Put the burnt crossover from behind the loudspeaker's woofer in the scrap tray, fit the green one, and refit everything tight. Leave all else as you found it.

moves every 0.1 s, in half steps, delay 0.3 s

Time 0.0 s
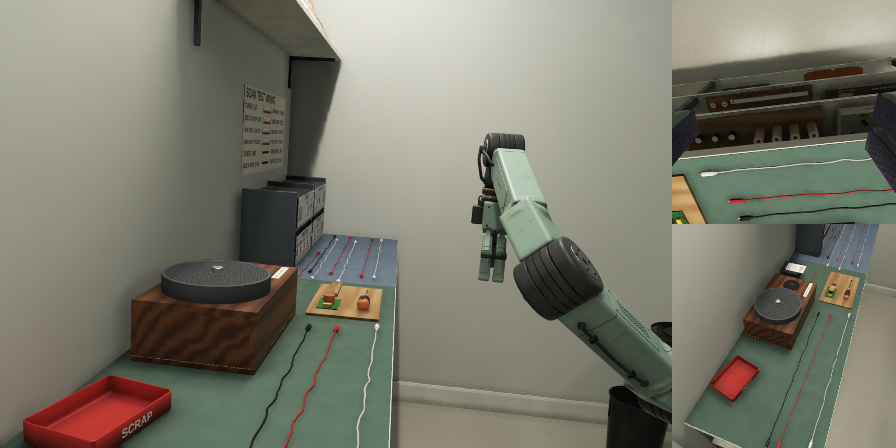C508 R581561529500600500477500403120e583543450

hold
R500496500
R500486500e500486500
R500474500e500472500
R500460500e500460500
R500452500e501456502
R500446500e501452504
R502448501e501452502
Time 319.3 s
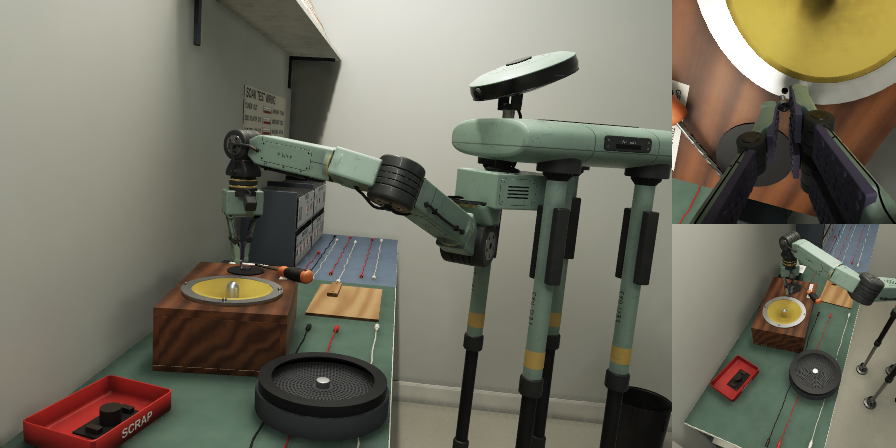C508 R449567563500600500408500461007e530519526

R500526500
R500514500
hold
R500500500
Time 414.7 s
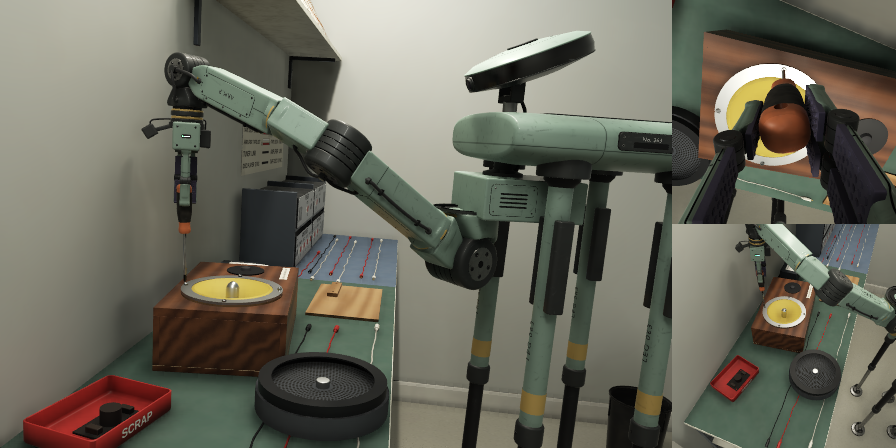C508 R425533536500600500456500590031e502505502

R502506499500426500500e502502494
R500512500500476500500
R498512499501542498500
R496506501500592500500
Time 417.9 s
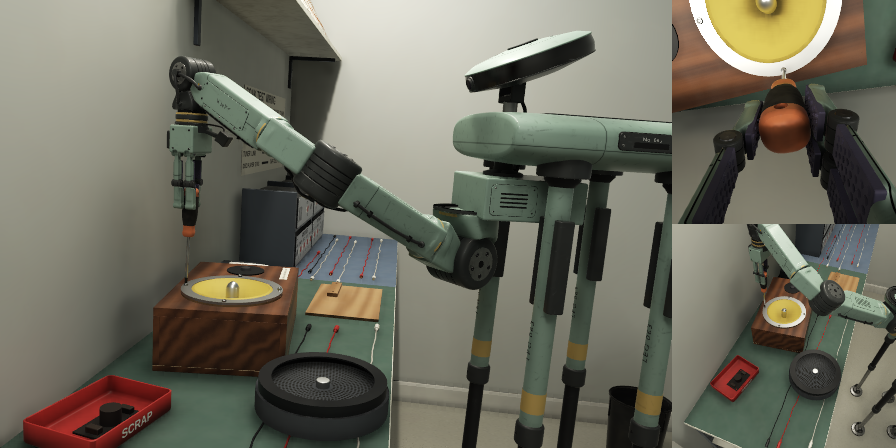C508 R427534537500600500477500403031e497514499

R501494504500408500500
R499498504500384500500
R499500504500380500500
R497500503499378502500
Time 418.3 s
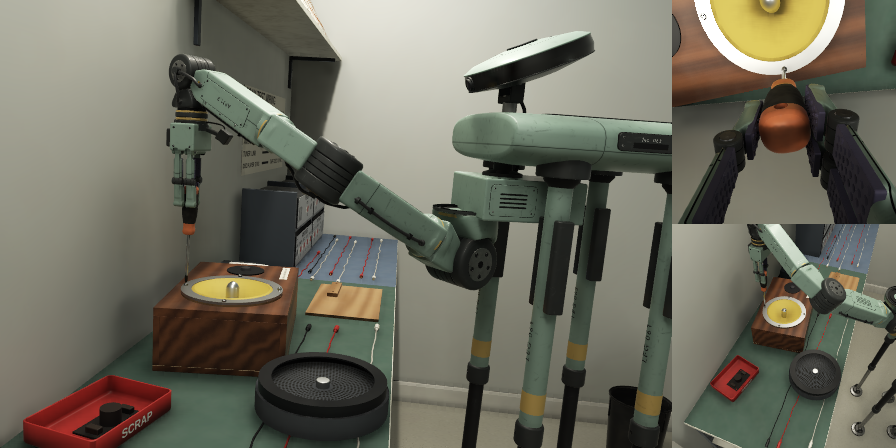C508 R427533537501600500497500400031e499511500

R497498503499380502500
R495498503500378500500
R495500503502378501500
R494500500500378500500
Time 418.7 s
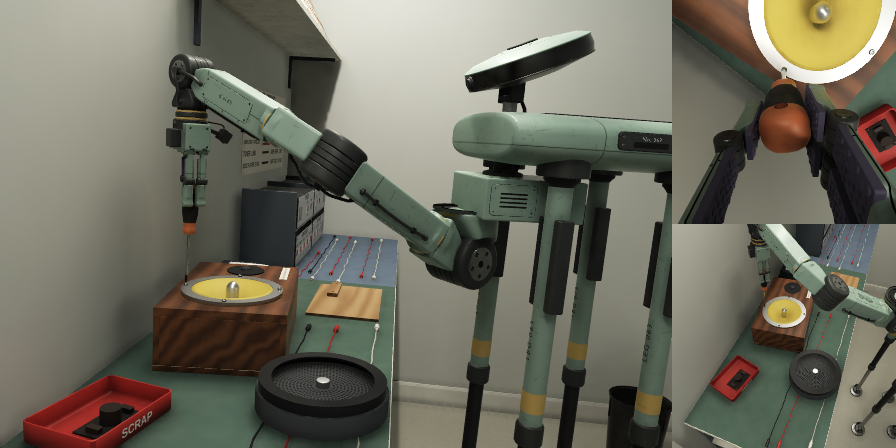C508 R426533538500600500573500432031e500508501

R494500498500378500500
R494500498500380500500e500496506
R497500497499378502500
R497500497500378500500e498502501
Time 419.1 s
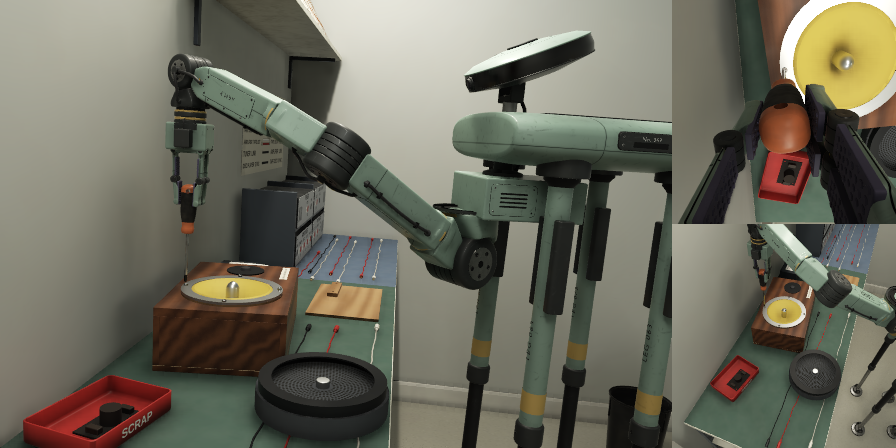C508 R425533538500600500599500511031e501505503

R497498495500380500500
R497500495500380500500e498504499
R500500494500380500500
R502500494500382500500e499504498
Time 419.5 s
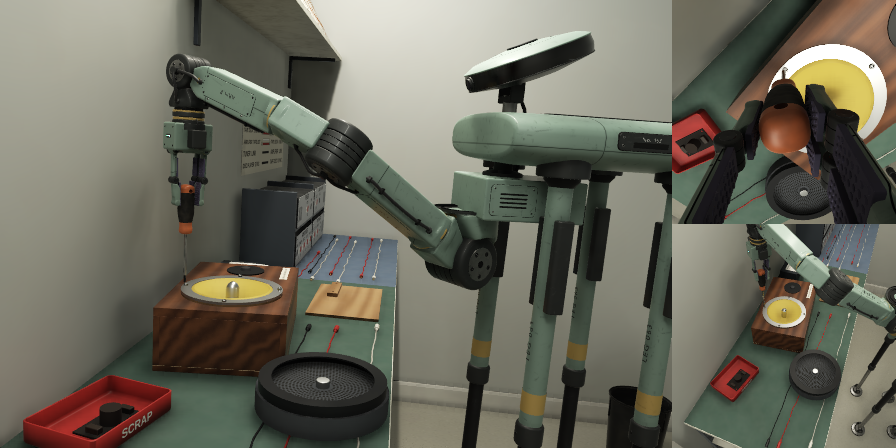C508 R425533538500600500565500576031e501505503

R502500494500378500500
R503500497500378500500e499502496
R503498497500380500500
R505500497500380500500e502502494
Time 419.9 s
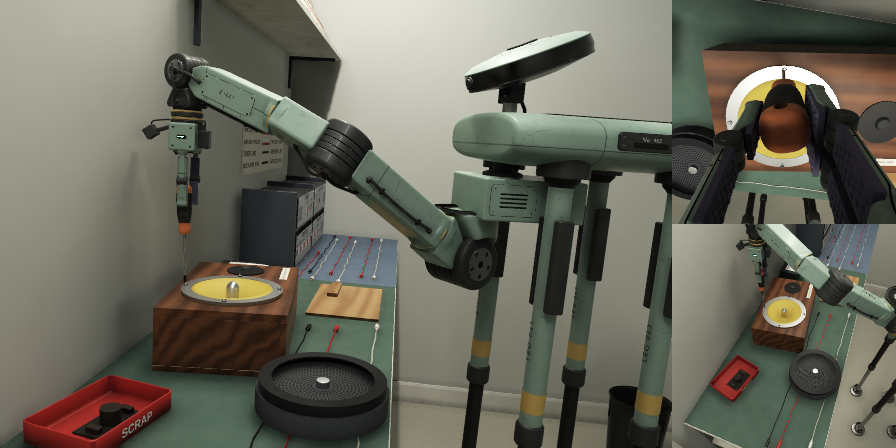C508 R424533537500600500486500599031e501505503

R505502495500384500500
R503508497500426500500e500506492
R502514499
R499512502501496498500
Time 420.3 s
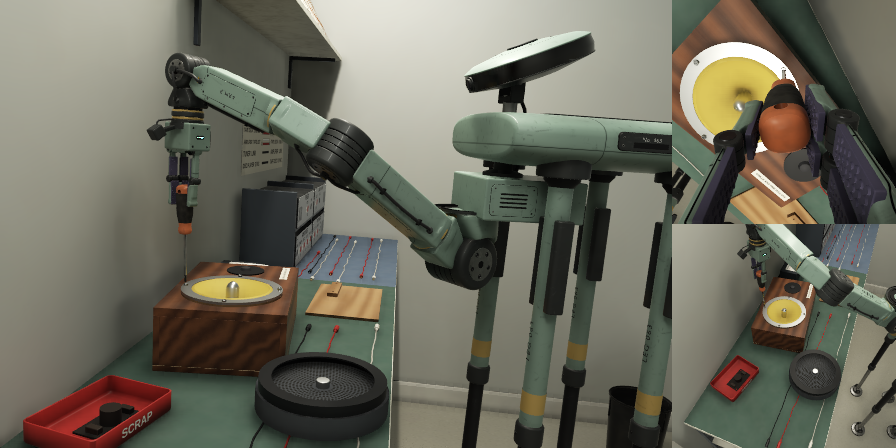C508 R425533536500600500416500554031e502505502

hold
hold
hold
R498508501500548500500
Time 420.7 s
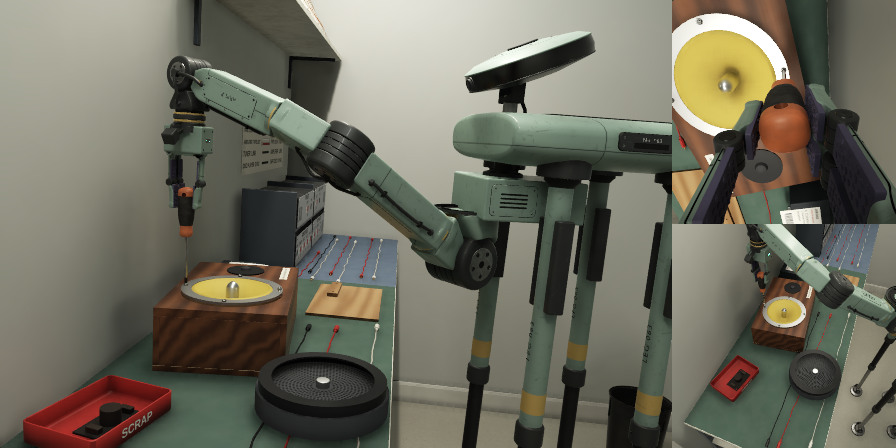C508 R426534536500600500403500524031e502506501

R496508501500596500500
R495508503500620500500
R495508503500624500500
R497508505500622500500
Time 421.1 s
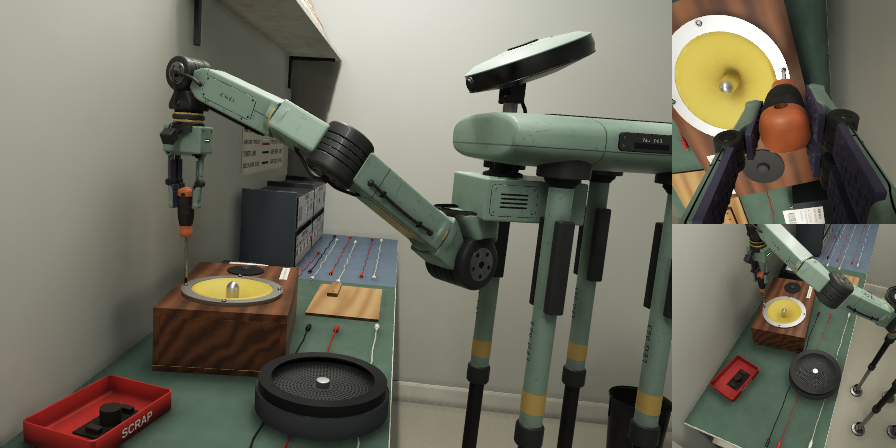C508 R425534536500600500410500543031e501507501

R497508505500622500500
R499508504500624500500
R499508504500624500500
R499508504500626500500
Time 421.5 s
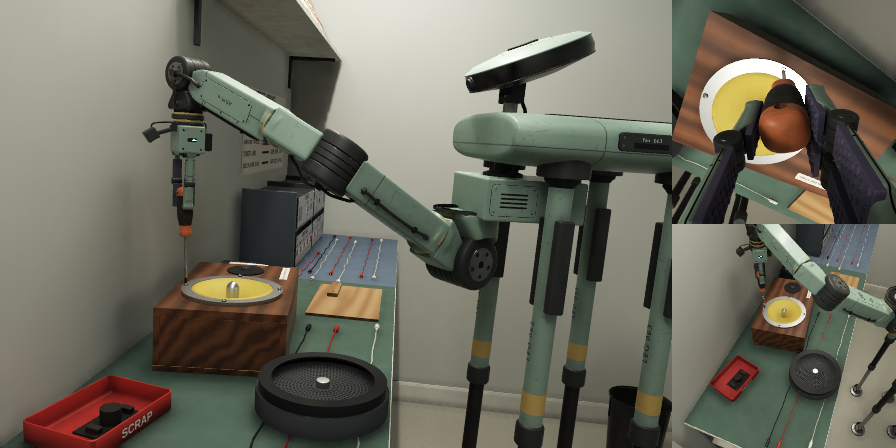C508 R425534537499600500472500596031e499510501

R499508504498624499500
R501508504498626499500
R501508502500618500500
R502508501500596500500
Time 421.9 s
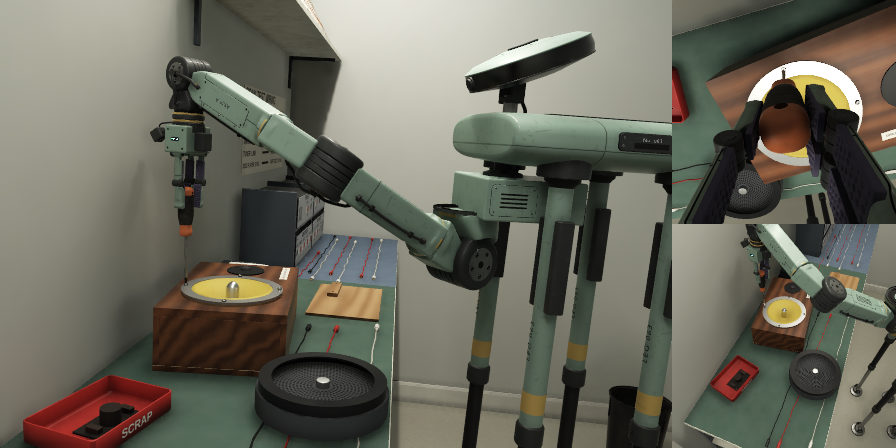C508 R425534538500600501555500584031e497513501

R500508500500566500500e502502494
R500508500500552500500e503498495
R498500499500484500500e498502501
R498500501500468500500
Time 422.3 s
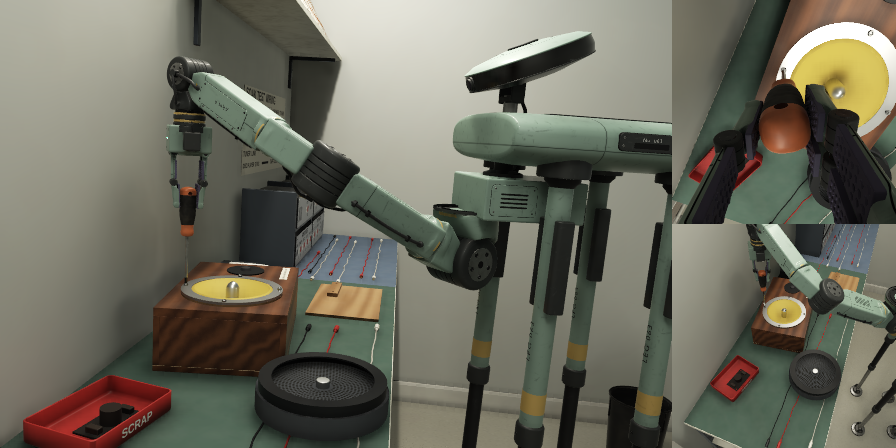C508 R426534538500600500596500529031e496514500

hold
R500500500
hold
hold
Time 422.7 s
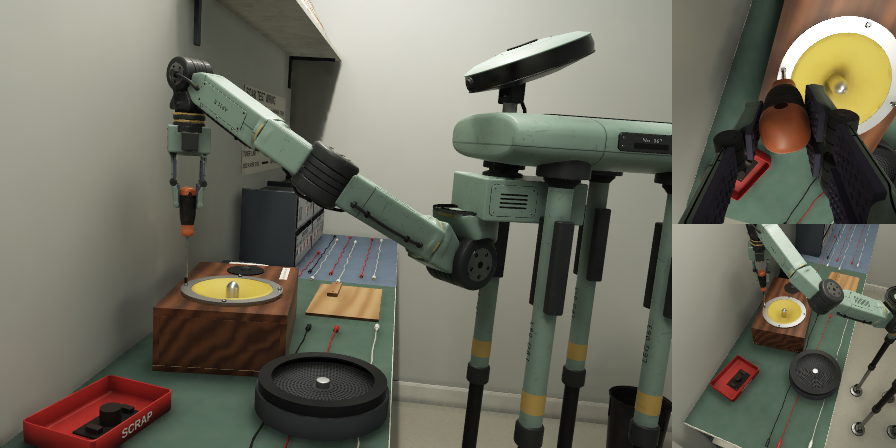C508 R425534538501600500595499531031e496515501

R502500501499504502500
Re505492495
hold
hold
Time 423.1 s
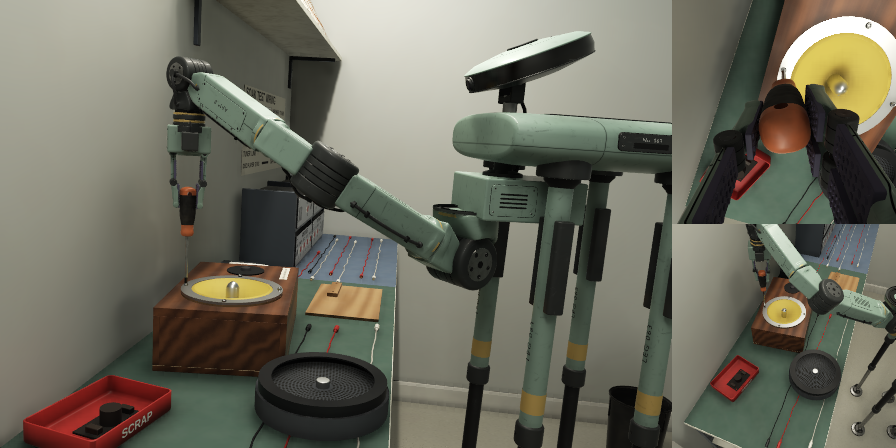C508 R425534538500600501595499531031e496515501

R500500500500502500500
hold
hold
R500496500
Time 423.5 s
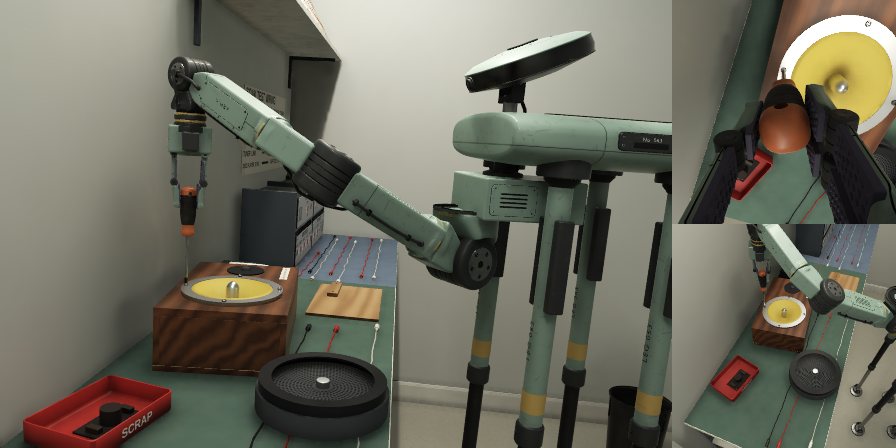C508 R426534538500600500595500530031e497514500

R499490502
R499486502e504486509
R500486500e506484510
Re505490505
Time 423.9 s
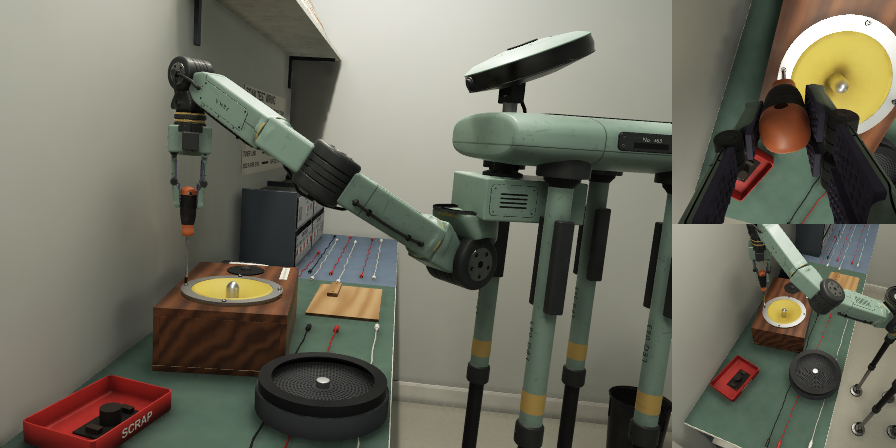C508 R426533538500600501596500529031e497514501

R500496500
hold
hold
R507496481500456500500
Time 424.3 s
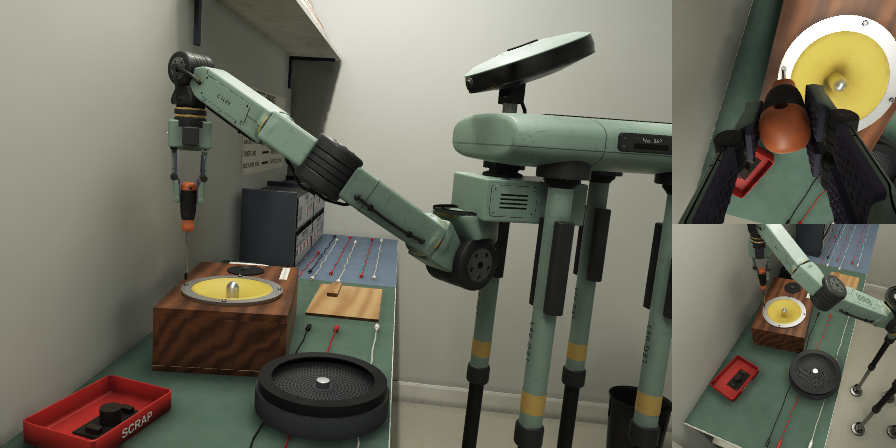C508 R426532538500600500596500529031e498511502

R514492464500414500500
R519488451500388500500
R521488452500388500500
R522488450500384500500
R524488450500384500500
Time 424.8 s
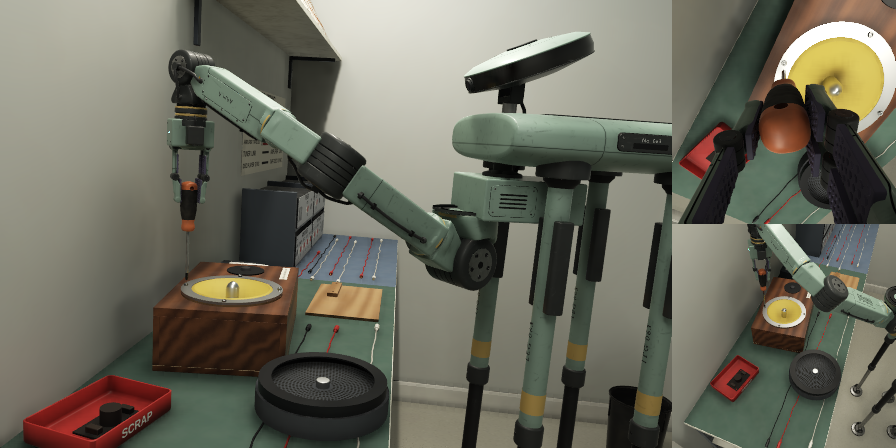C508 R427531534499600500578500562031e501509498

R524490449500382500500
R526492451500384500500e533488470
R526494451501384498500e529496469
R526498451501386498500e527500468
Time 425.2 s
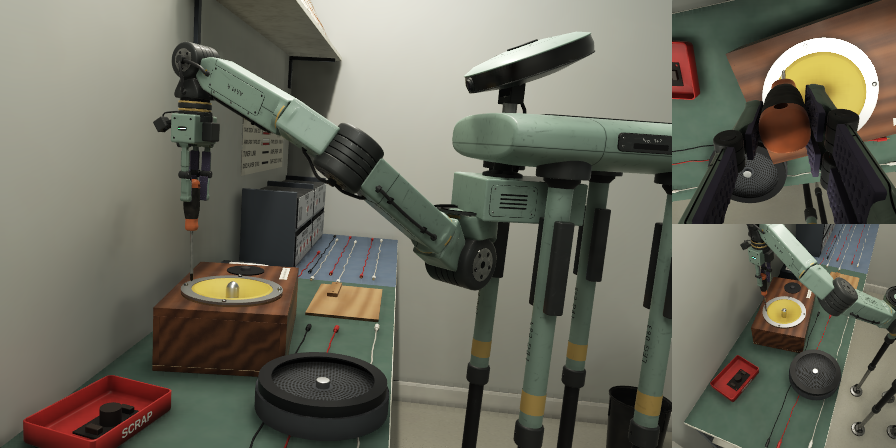C508 R432528524499600500508500600031e509505492

R528500452500384500500e532500467
R529500454500386500500e534500468
R529498454500386500500e533498472
R526498459501394498500e529498477
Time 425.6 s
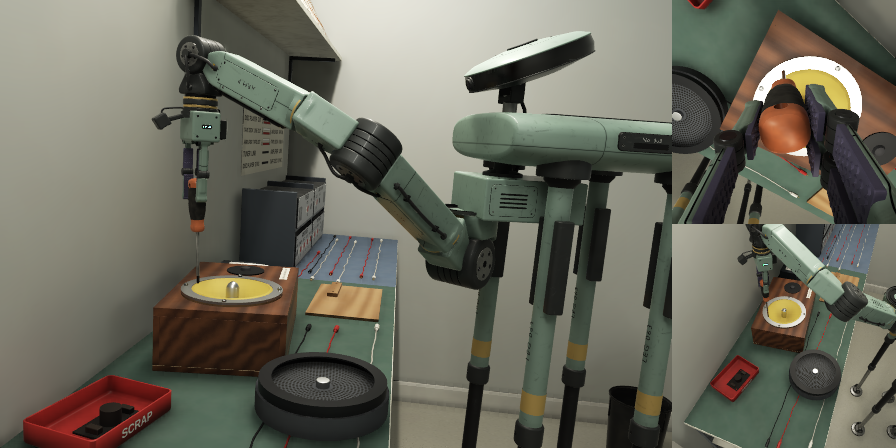C508 R437527515500600500440500580031e514504486

R522500466499410498500e524500482
R517500476498434499500e518500486
R509500488500466500500
hold
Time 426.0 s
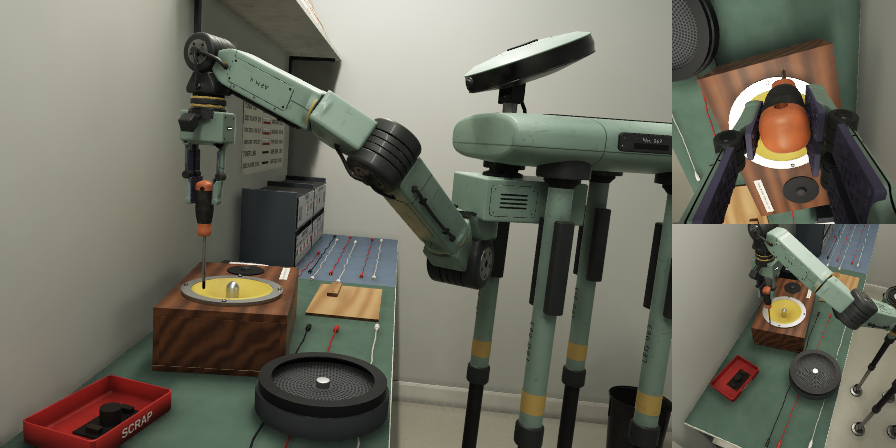C508 R443527505500600500400500505031e522504479

hold
hold
hold
hold
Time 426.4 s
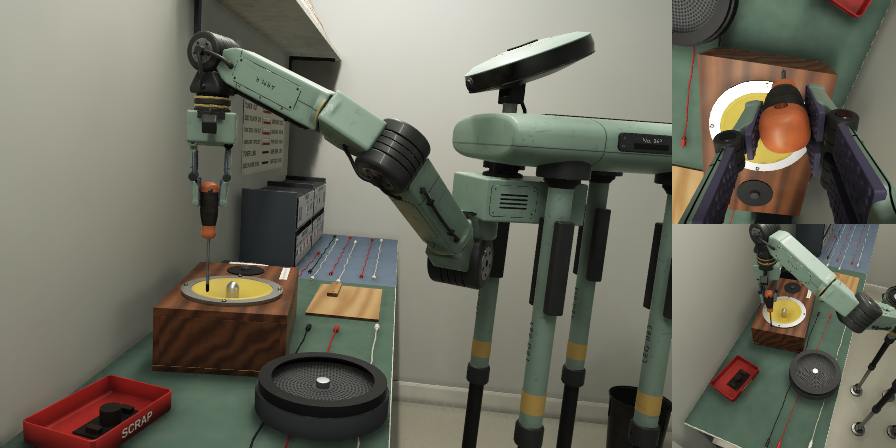C508 R445528502500600500401500483031e523504478

B498497501
B496491503
B493484506
B490477508
B487471510
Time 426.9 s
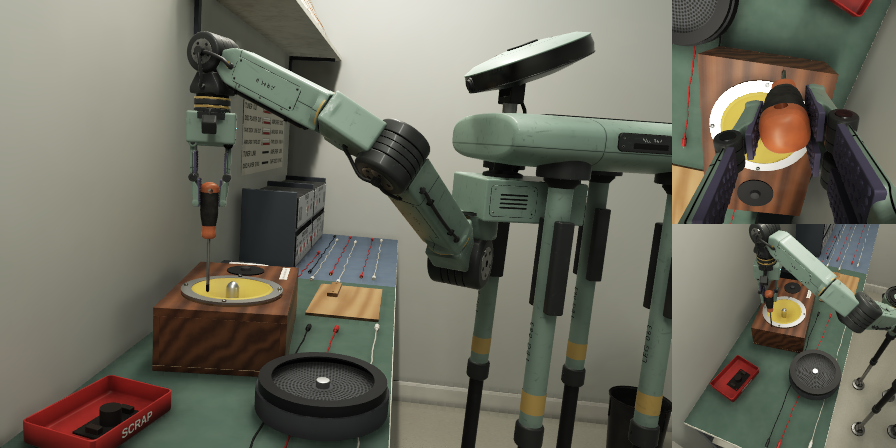C508 R445528503500600500401500483031e524504480

B485466512
B484463513
B482459514
B481457515
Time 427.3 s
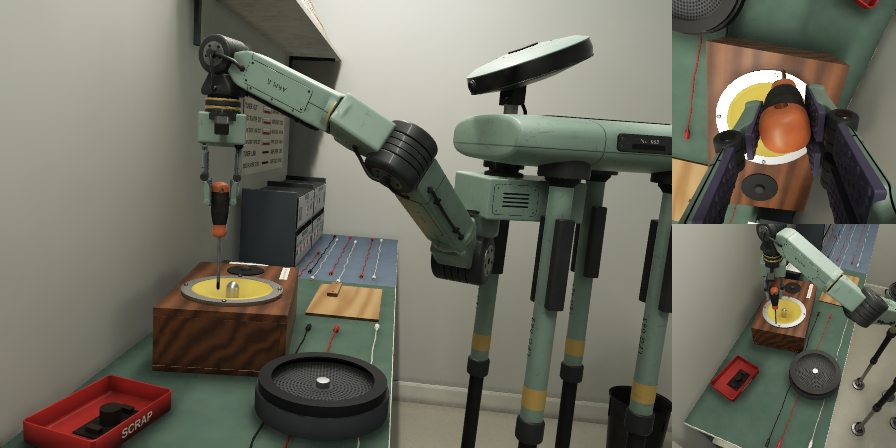C508 R450527510500600500402500481031e529504488

B480456516
B481456516
B482458515
B483460514
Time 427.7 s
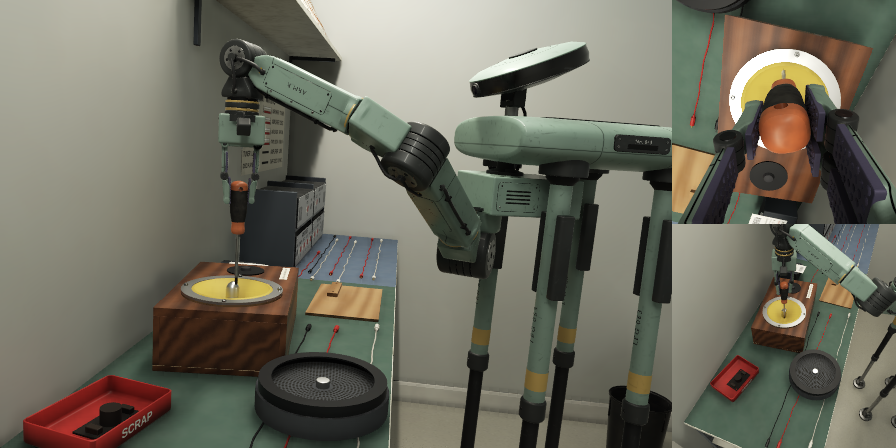C508 R456528519500600500403500477031e535504499

B484465512
B486468511
B488474509
B491480507
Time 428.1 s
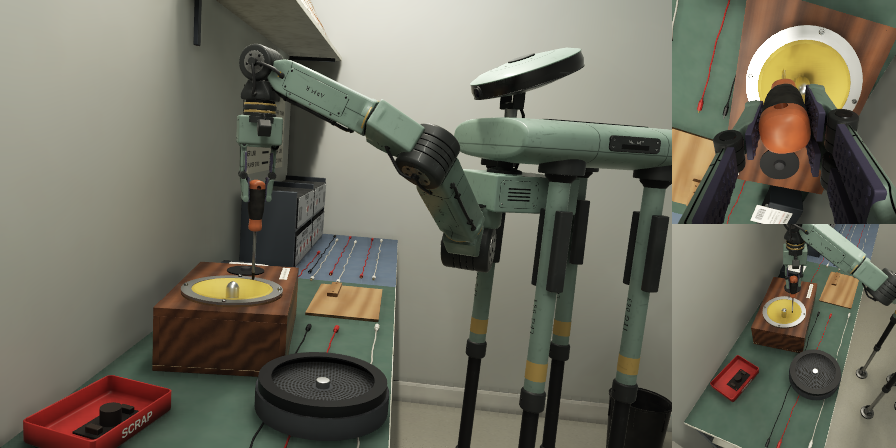C508 R463528531500600500404500473031e544504516

B494487505
B497494502
R499500498
hold
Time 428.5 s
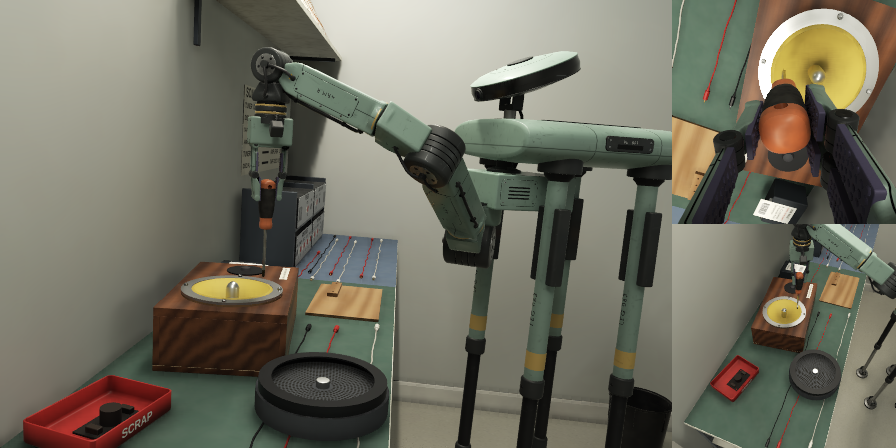C508 R467527537500600500404500471031e547504524

hold
hold
R501514498500502500500
R499524496
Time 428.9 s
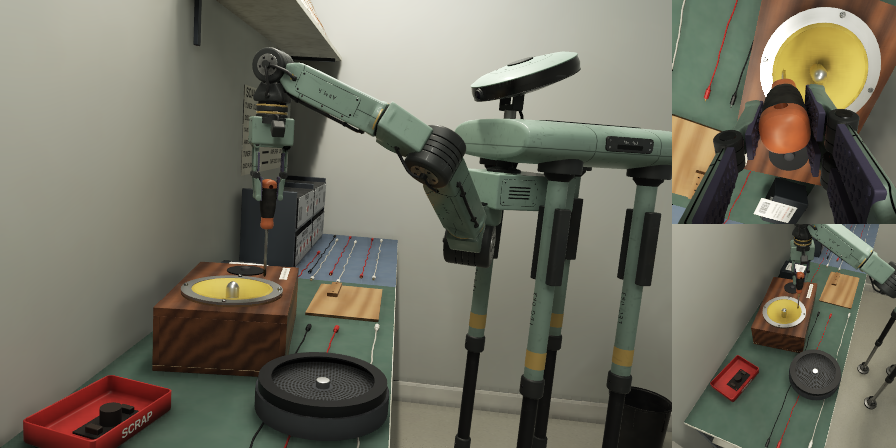C508 R467527537500600500404500471031e547504524

R499522496500502500500
hold
hold
hold
R533502501
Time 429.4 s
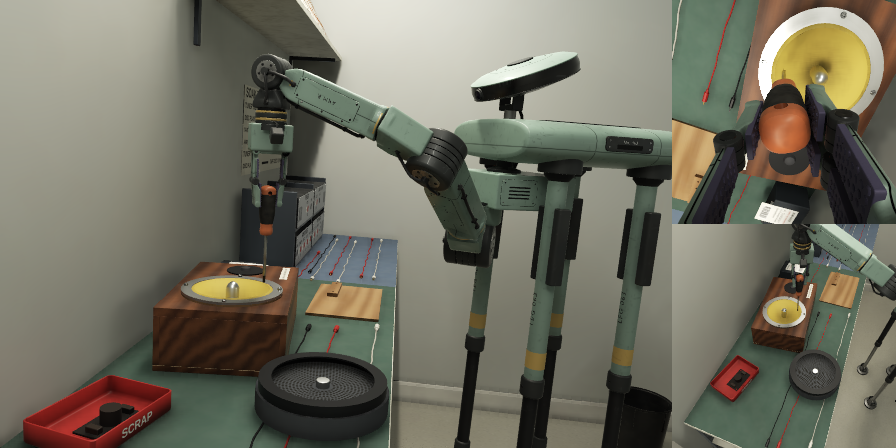C508 R467531537500600500404500472031e548506523

R560502500
R552504498
R521506499
R499514502
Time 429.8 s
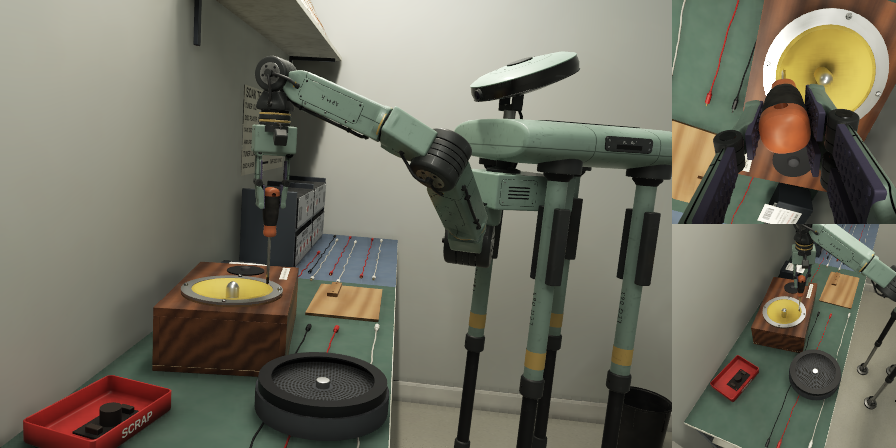C508 R472532537500600499404500472031e554505520

R498514501501508498500
R498508499500546500500
R496506499500588500500
R494506498501612498500
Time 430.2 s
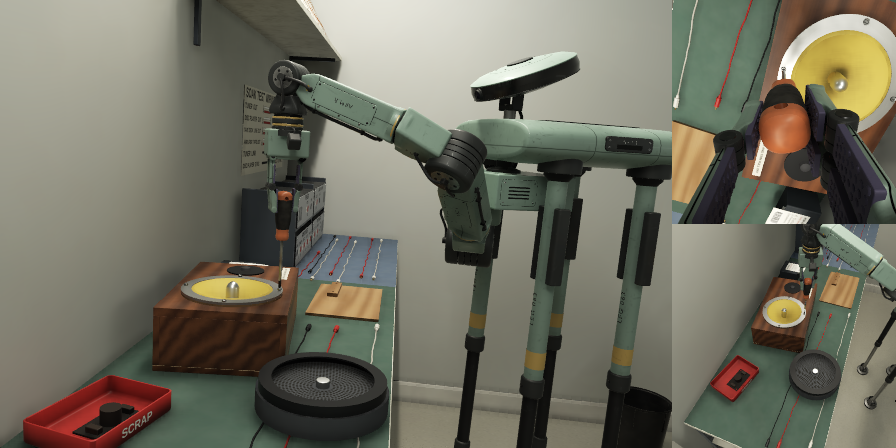C508 R475533537500600500404500472031e557506519

R494506500500618500500
R496504501500618500500
R495506503500618500500e487520494
R495506503500618500500e494508498
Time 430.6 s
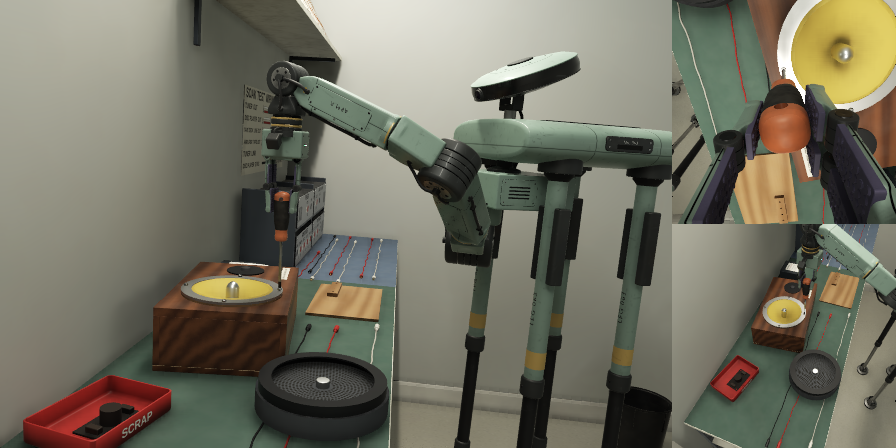C508 R474533537500600500409500542031e552512517

R495506503500618500500e498504499
R497504503500620500500e498502499
R499504504500620500500e501502498
R500504506499620502500e501502498
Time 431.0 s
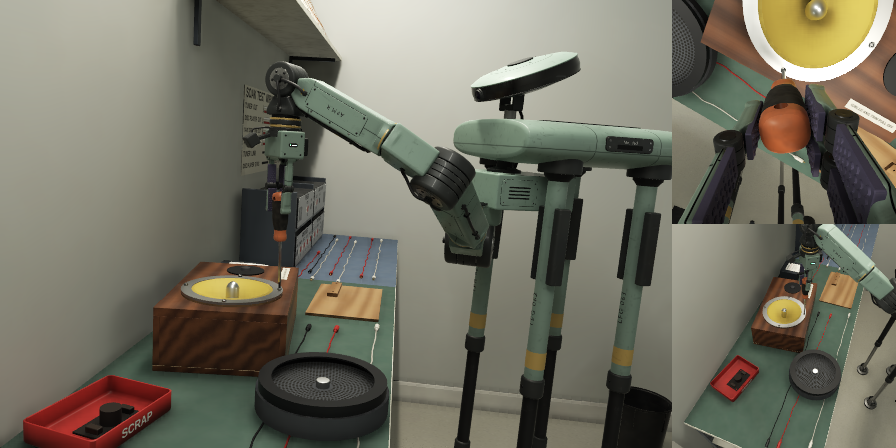C508 R473534538500600500469500595031e550514516

R501504504499620502500e501502498
R501504504500618500500e501502498
R501504502500616500500e503502497
R503504503499618502500e503502497
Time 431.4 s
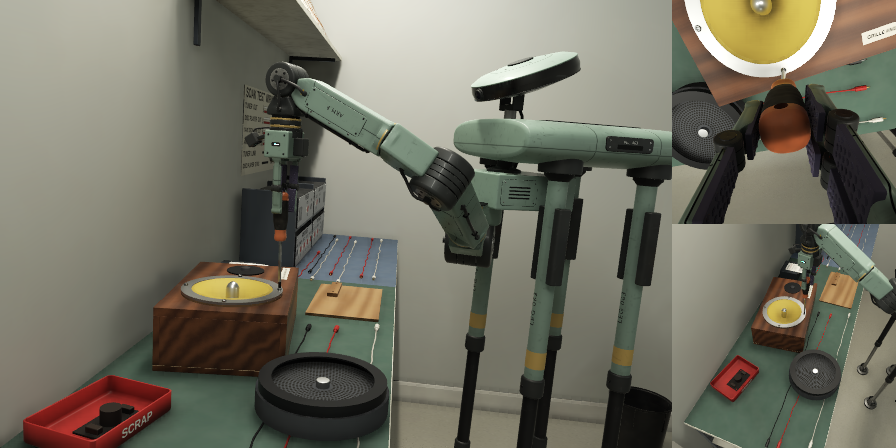C508 R474534539500600500550500587031e550514516

R504504501501616502500e505502495
R504504501500620500500e505502497
R502504501500620500500e505502497
R502504499502618501500e507502498
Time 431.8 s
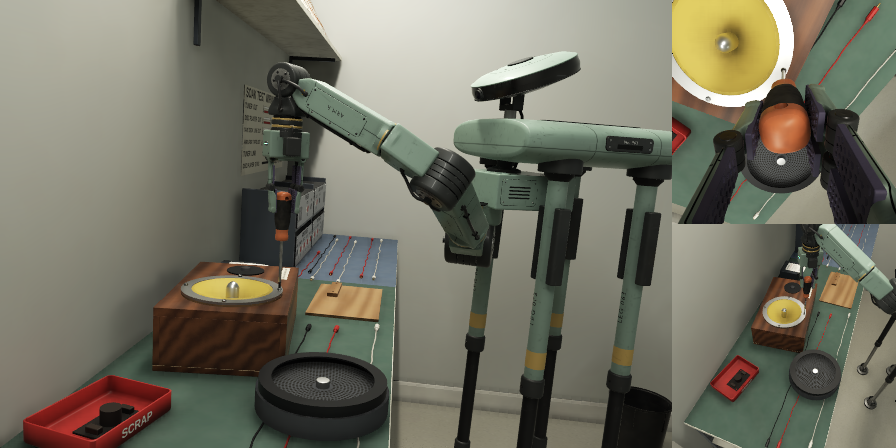C508 R474534540500600500595500533031e550514516

R503504497502618501500e507502496
R503504497502620501500e507502496
R503504497502618501500e505502495
R501504496502618501500e507502496
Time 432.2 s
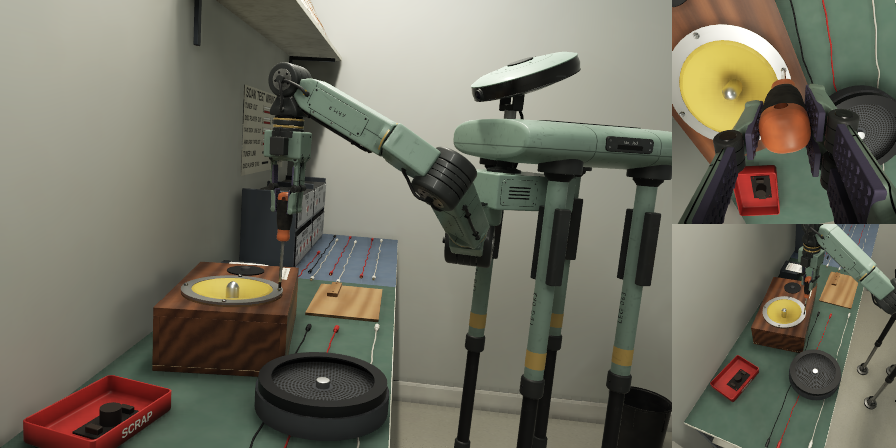C508 R475534540501600500588499452031e551514516

R501504496502610501500e505502497
R499504498502572501500
R498504499502532501500
hold
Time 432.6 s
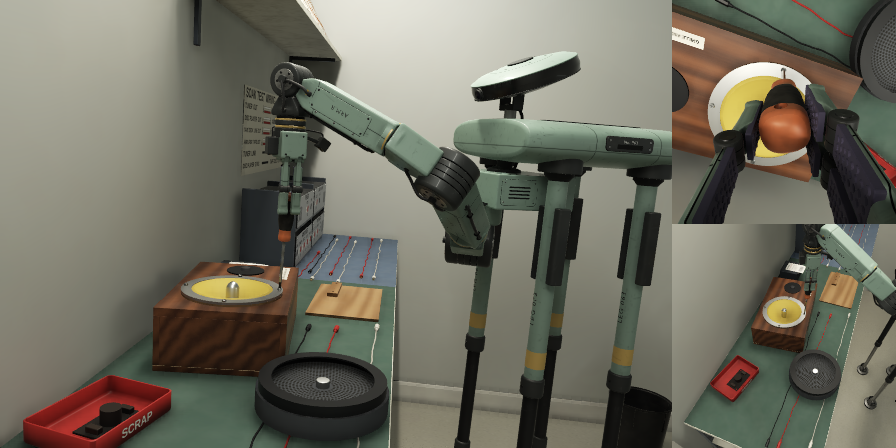C508 R476534539500600500516500401031e553514515

hold
R500496500
R500488500502492501500e507484506
R499488504502452501500e513470512
R498494506500408500500
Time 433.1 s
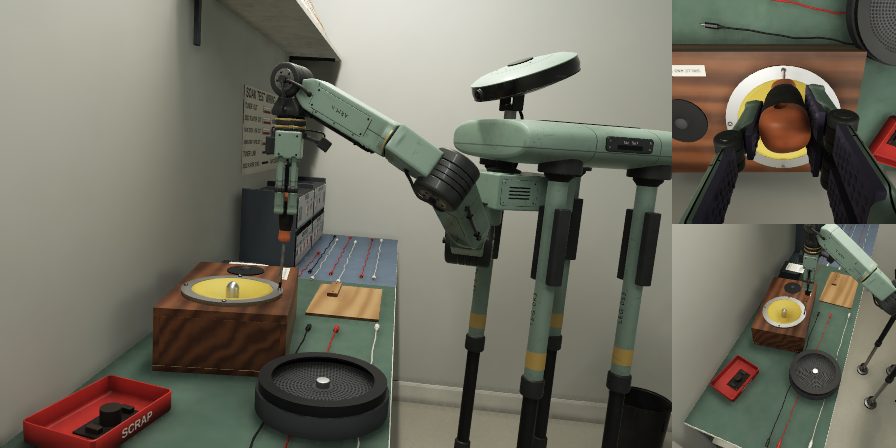C508 R476534538500600500502500400031e552514515

R498500506500384500500
R497500503500378500500e511474511
R495498503500380500500e506484510
R493498502500380500500e497498503
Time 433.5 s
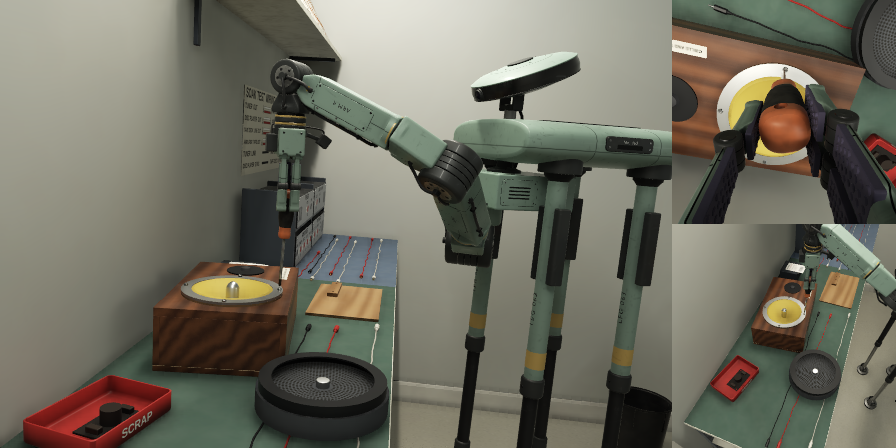C508 R476532539500600500543500410031e555508518

R493500502500380500500e497496503
R493500502500382500500e496500501
R496500501500380500500e496500501
R494500498500378500500e498500501
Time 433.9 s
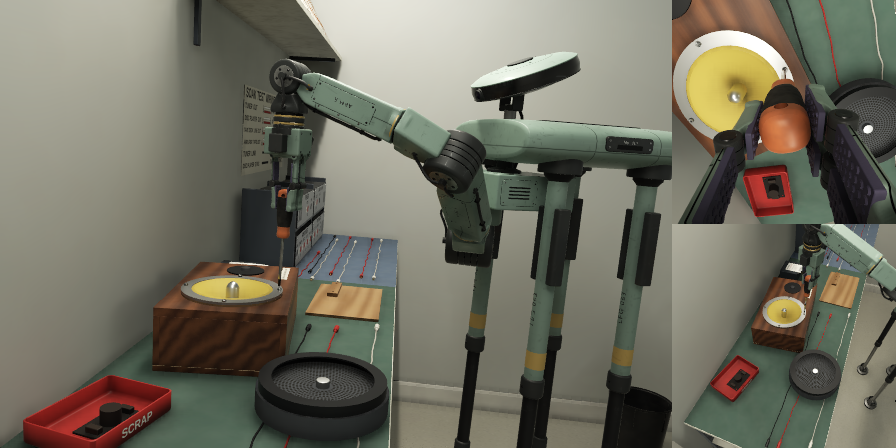C508 R475532540500600501596500473031e555506519

R495500495500378500500e496502501
R495500495500378500500e499498504
R497500495500380500500e498504499
R499498496498380499500e500500500
